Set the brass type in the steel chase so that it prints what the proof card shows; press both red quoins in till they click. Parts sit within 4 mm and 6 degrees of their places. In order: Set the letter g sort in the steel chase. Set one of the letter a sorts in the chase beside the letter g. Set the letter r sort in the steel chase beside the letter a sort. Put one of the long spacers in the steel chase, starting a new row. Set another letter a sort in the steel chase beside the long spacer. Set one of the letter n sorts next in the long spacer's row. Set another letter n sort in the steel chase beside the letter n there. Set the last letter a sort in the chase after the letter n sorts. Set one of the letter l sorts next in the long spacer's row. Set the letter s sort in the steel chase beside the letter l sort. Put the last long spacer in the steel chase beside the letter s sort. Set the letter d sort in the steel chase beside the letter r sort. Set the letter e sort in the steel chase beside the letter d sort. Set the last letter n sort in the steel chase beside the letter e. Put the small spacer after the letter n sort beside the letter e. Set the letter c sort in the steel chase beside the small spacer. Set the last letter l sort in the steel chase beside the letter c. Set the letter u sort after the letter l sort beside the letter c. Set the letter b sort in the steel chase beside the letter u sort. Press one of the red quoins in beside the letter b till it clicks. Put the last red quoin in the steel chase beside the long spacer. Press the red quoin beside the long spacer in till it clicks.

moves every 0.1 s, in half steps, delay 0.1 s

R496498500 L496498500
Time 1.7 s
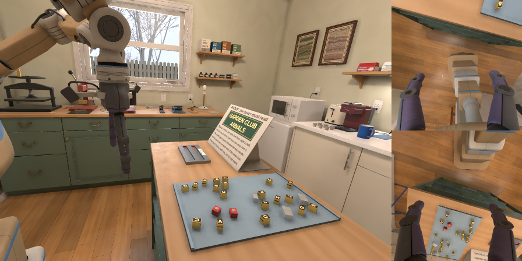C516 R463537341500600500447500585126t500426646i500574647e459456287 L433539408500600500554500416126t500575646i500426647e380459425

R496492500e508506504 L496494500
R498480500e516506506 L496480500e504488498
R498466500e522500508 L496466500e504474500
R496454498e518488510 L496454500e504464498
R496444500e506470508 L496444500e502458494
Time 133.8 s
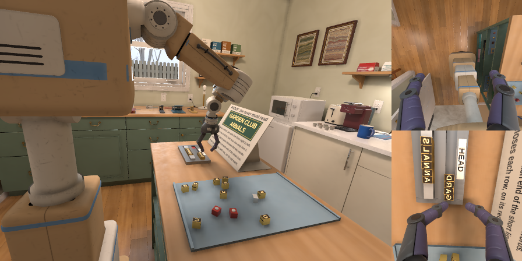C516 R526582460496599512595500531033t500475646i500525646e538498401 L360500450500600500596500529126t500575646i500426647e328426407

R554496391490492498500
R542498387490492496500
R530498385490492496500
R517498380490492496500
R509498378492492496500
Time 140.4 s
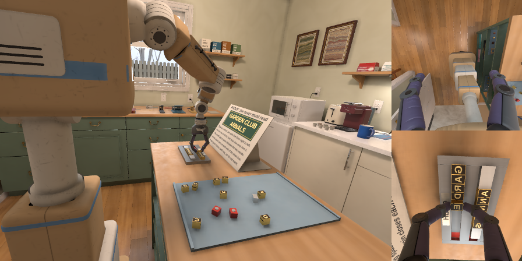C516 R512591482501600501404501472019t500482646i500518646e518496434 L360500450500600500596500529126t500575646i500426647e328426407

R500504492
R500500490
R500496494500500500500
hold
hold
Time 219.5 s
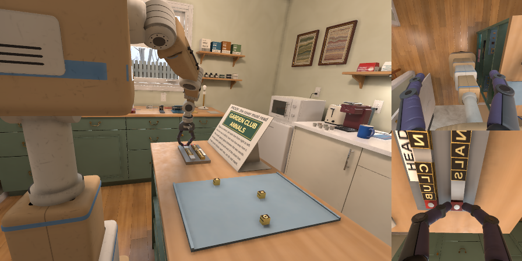C516 R491591505495599514404499472018t500482646i500517646e499495447 L360500450500600500596500529126t500575646i500426647e328426407

R498486494i500482493
Rt500512495i500483493
R498492494
hold
Ri500483494
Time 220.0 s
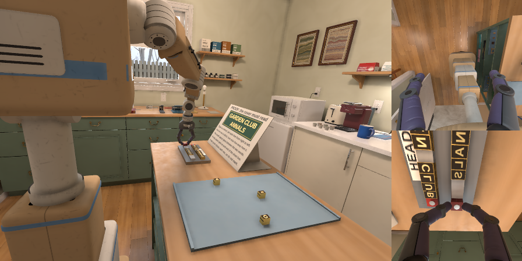C516 R491589505494599514404499471018t500482646i500517646e500494447 L360500450500600500596500529126t500575646i500426647e328426407

R498496494
R496502494494500498500
R496500496492500496500
R496494496
R498498494
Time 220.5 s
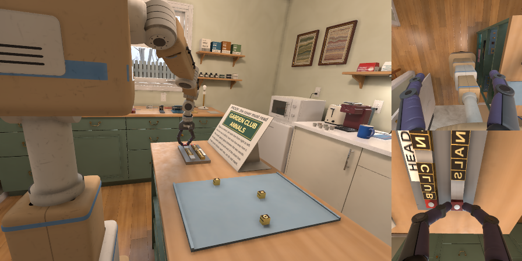C516 R491590506496599511404499472018t500483645i500518646e488493451 L360500450500600500596500529126t500575646i500426647e328426407

R500502492500500498500t500511496i500484494
R498502492e476506503
R498498492
hold
hold
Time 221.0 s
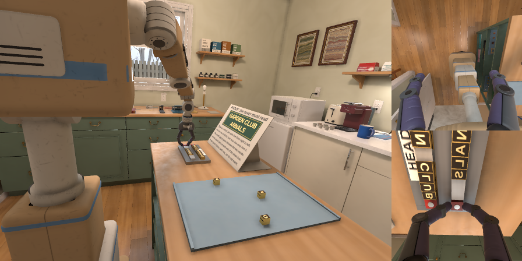C516 R491592506496599511404499472019t500483645i500518646e484494451 L360500450500600500596500529126t500575646i500426647e328426407

hold
hold
hold
hold
R498494490
hold
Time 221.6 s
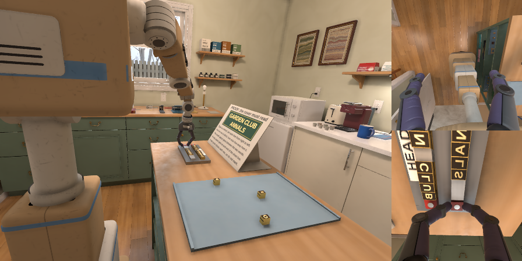C516 R491592506496599511404500471019t500483645i500518646e484494451 L360500450500600500596500529126t500575646i500426647e328426407

hold
hold
Rt500505498i500492497
Rt500501500i500499500e510498500
Rt500498500i500502500
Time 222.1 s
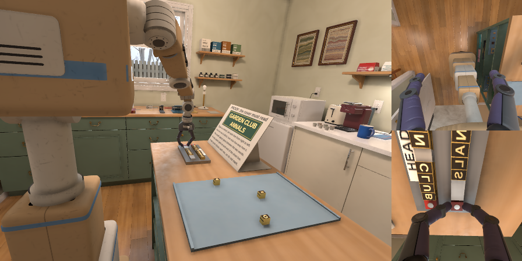C516 R491592506496599511404500472021t500482646i500519647e485494451 L360500450500600500596500529126t500575646i500426647e328426407

Rt500497500i500503500e512496500
R498492492
Re508498500
Rt500499500
Rt500499500i500501500
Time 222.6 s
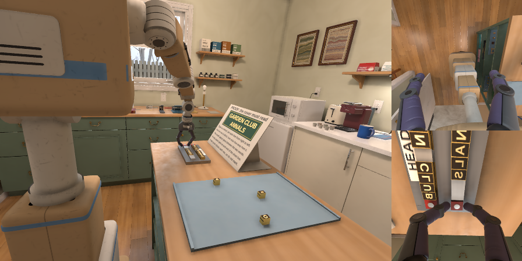C516 R491592506496599511404500471026t500479646i500521647e489493451 L360500450500600500596500529126t500575646i500426647e328426407

hold
Rt500504500i500495500
Ri500495500
Rt500504500i500495500
Rt500504498i500492497
Rt500516493i500475488
Rt500526487i500462478
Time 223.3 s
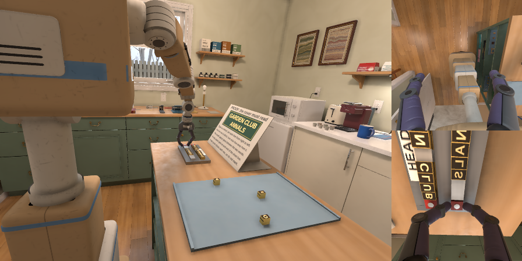C516 R491592506496599511404500471020t500481646i500518646e489493451 L360500450500600500596500529126t500575646i500426647e328426407

Rt500527486i500462477
R498496490t500528485i500461476
Ri500461477
R498496492t500527486
R498502492i500461476
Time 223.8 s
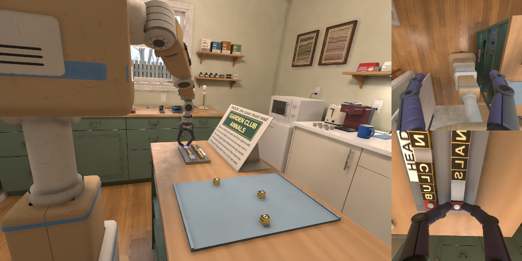C516 R491592506496599511404500472017t500483645i500517646e488494451 L360500450500600500596500529126t500575646i500426647e328426407

R498506492
R498508492
R498510490t500528485i500459475
R498510490t500529485i500458474
Rt500529484i500458473
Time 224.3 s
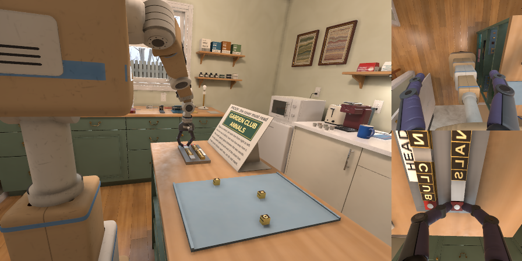C516 R491593506496599511404500472017t500483644i500517645e484495451 L360500450500600500596500529126t500575646i500426647e328426407

R498506490t500526487i500461478
R498498490t500524489i500464481e520494500
R498492490t500522490i500467483e534486499
R498488490500500500500t500519492i500471486e528488499
R498486492t500517493i500474488e516492502
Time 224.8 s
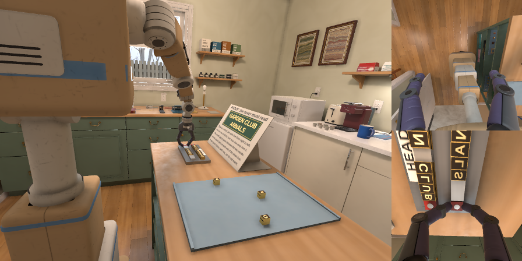C516 R491592506497599511404500471017t500483645i500517646e490493451 L360500450500600500596500529126t500575646i500426647e328426407

Rt500517493i500475488e504496502
Rt500516493i500476489
Rt500516494
Ri500477490
R498490492t500508497i500488496
R498492492t500500499i500499500
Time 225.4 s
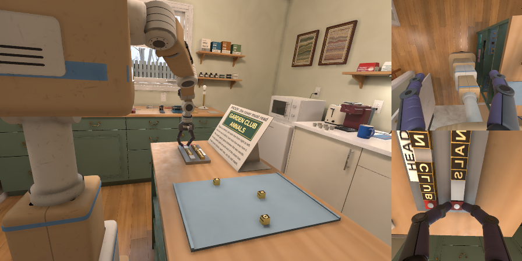C516 R491592506497599511404500472018t500482646i500518646e491492451 L360500450500600500596500529126t500575646i500426647e327426407

R498494492t500498500i500502500
Rt500496500i500504500
R500482490t500499500i500500499
R498458490t500498500i500502500
R510434478498500500500t500486500i500514500
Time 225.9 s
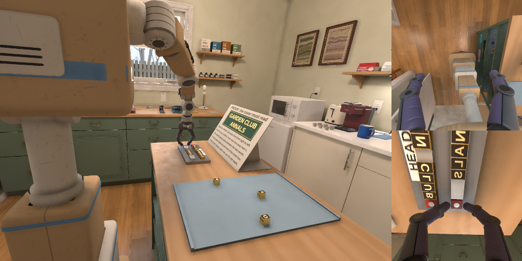C516 R491586505497599511404500472026t500478646i500521646e496490450 L360500450500600500596500529126t500575646i500426647e328426407

R525418453494500498500t500483500i500518500
R541416431490500498500i500515500
R548424421486500498500
R544444427486500496500
R533462445488500498500
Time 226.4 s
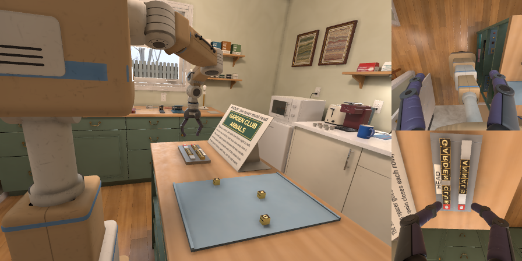C516 R502569490500600504404501472058t500462646i500537647e520478442 L360500450500600500596500529126t500575646i500426647e328426407

R519478464
R506490484496500500500
hold
hold
hold
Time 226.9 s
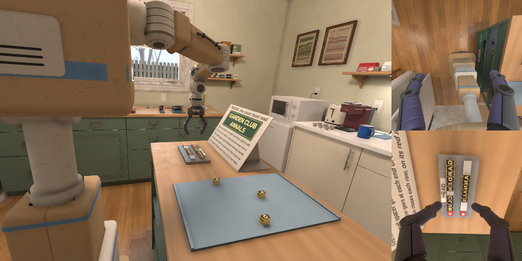C516 R505566486500600500404500472059t500462646i500537646e523476439 L360500450500600500596500529126t500575646i500426647e328426407

hold
R498498498
R500500500
hold
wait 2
R498496496
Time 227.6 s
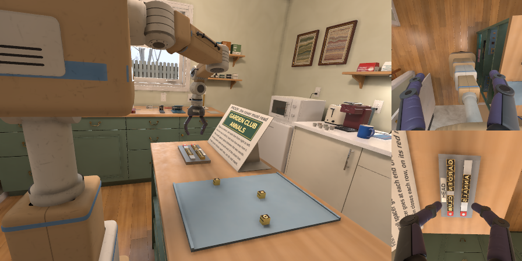C516 R505567486500600500404500472059t500462646i500537646e522476440 L360500450500600500596500529126t500575646i500426647e328426407

hold
hold
hold
hold
hold
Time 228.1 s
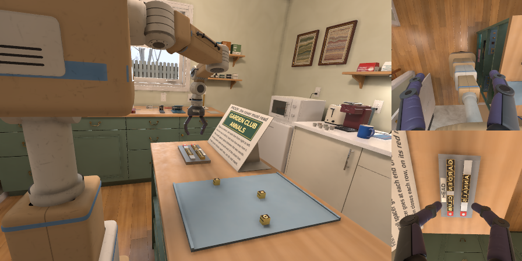C516 R505567486500600500404500472059t500462646i500537646e522476440 L360500450500600500596500529126t500575646i500426647e328426407

done
